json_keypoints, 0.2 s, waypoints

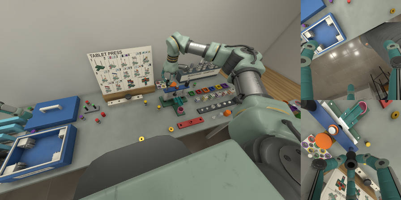R 554 -302 238, 0 0 -100, -31 95 0, 22, tips 0 -18 147, 17 10 146, -16 10 147. L 329 330 451, 0 0 -100, 0 -100 0, 142, tips 0 82 147, 71 -41 147, -71 -41 147. Base. Camera 98 -23 683, 59 -20 -78, -31 -95 0
{"right": {"points": [554.4, -301.5, 358.3, 560.5, -322.0, 238.3, 547.3, -281.7, 238.3], "thumb": [0.0, -18.5, 146.6], "index": [17.2, 10.1, 146.1], "middle": [-16.3, 9.9, 147.3]}, "left": {"points": [328.9, 329.7, 570.8, 328.9, 248.7, 450.8, 328.5, 410.8, 450.8], "thumb": [0.0, 82.0, 146.6], "index": [71.1, -41.1, 146.5], "middle": [-71.1, -41.0, 146.5]}, "base": [0.0, 0.0, 0.000]}

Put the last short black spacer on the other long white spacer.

{"right": {"points": [554.2, -300.6, 333.9, 558.1, -313.9, 213.9, 549.6, -288.1, 213.9], "thumb": [0.0, -12.3, 143.9], "index": [11.2, 6.9, 143.3], "middle": [-8.3, 4.1, 143.3]}, "left": {"points": [328.8, 330.0, 570.8, 328.7, 248.9, 450.8, 328.4, 411.0, 450.7]}, "base": [0.0, -0.2, 0.000]}
